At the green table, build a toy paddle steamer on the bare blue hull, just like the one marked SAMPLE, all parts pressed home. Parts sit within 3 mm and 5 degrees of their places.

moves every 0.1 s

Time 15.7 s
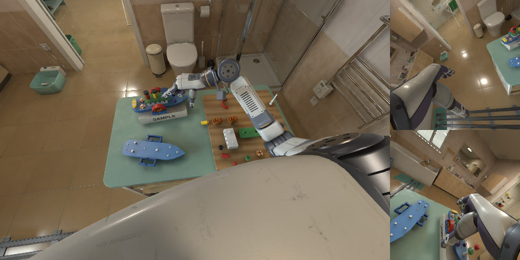C560 R482614349457590497410458506072t515488623i516605624m506543575r490540566l478538560e577620299 L356545249500600500540500408096t515512623i521394624m504394625r487393622l472396602e374557173 E477560

R576550488492500490500e547496460
R575543486494499491500e546491462
R573536483495499491500e543487464
R569528482497498492500
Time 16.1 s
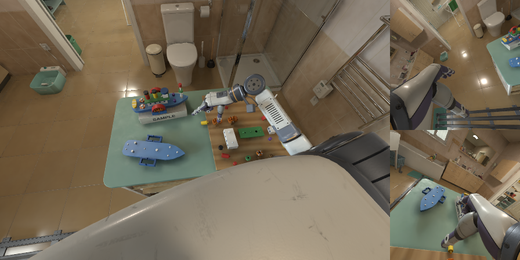C560 R515634342469594485405470509072t515488623i516605624m506543575r490540566l478538560e595618284 L356545249500600500540500408096t515512623i521394624m504394625r487393622l472396602e373557173 E477560

R566522481497497492500
R562517481498496492500
R558512481498495493500e533474478
R554508481498495494500e531472480
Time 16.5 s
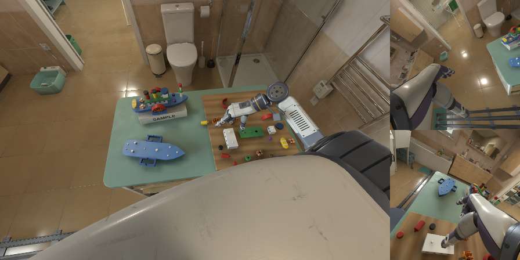C560 R540641334479596481402480506072t515488623i516605624m506543575r490540566l478538560e608610273 L356545249500600500540500408096t515512623i521394624m504394625r487393622l472396602e373557173 E477560

R550504481498494494500e528472483
R544501482498494495500e524474486
R540498483498494495500e522474489
R536496485499494496500e520473491
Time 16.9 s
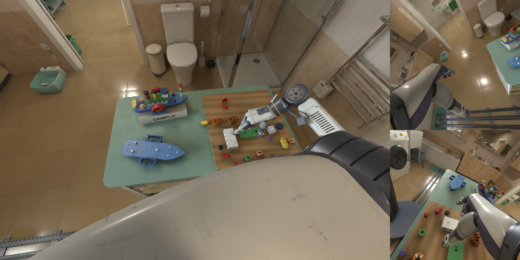C560 R558641326487596477401486499072t515488623i516605624m506543575r490540566l478538560e618599267 L356545249500600500540500408096t515512623i521394624m504394625r487393622l472396602e373557173 E477560

R531494487499494496500e517475493
R527493488499494497500e514477495
R524493490499494498500e512479497
R520493491499494498500e510481498
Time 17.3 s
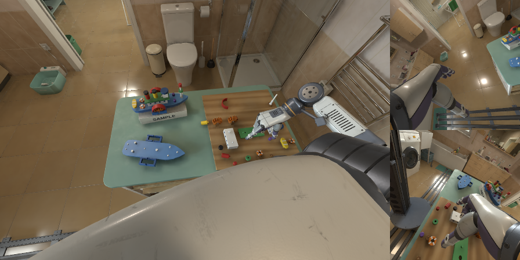C560 R569639322492597475401490491072t515488623i516605624m506543575r490540566l478538560e624590264 L356545249500600500540500408096t515512623i521394624m504394625r487393622l472396602e373557173 E477560

R518493493499495498500e509482499
R515493493499496498500e508483500
R512494494499496499500e507486500
R509495495499496499500e505489501
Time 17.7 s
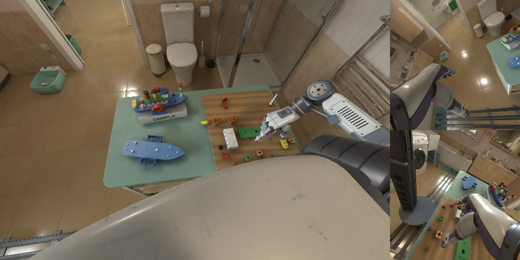C560 R575636319496597474401492486072t515488623i516605624m506543575r490540566l478538560e627584263 L356545249500600500540500408096t515512623i521394624m504394625r487393622l472396602e373557173 E477560

R508496497e504490501
R506497498499498500500
R504498499
R502499499500499500500
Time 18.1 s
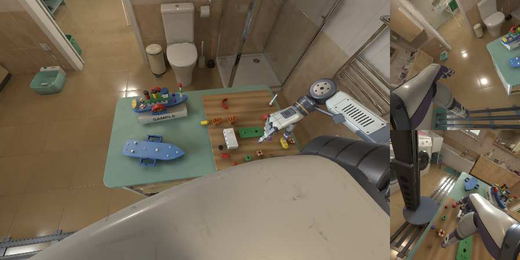C560 R578635318497596473402492482072t515488623i516605624m506543575r490540566l478538560e629581263 L356545249500600500540500408096t515512623i521394624m504394625r487393622l472396602e373557173 E477560

hold
hold
hold
R500505500t500509501i500491501
R500512500t500512501i500489501
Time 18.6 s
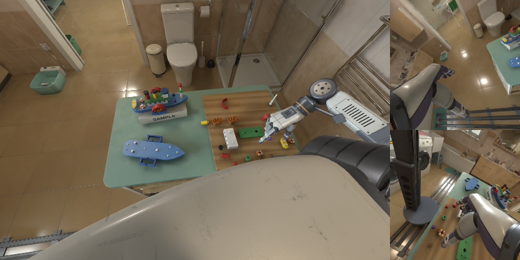C560 R578635318497596473402492482072t515488623i516605624m506543575r490540566l478538560e629582263 L356545249500600500540500408096t515512623i521394624m504394625r487393622l472396602e373557173 E477560

R500521500t500513501i500487501
R499529500t500510497i499487491
R500537500t500511491i500486486e497506507
R500541501t501513483i501488483
